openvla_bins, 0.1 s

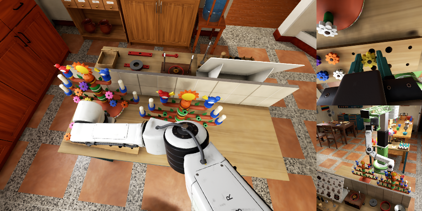R -237 114 659, 1 39 92, 100 9 -4, 34. Base. Head 20 63. Camera 719, 0 -45 -89

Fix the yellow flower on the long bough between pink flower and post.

145 127 122 135 126 124 76 128 128 128 128 128
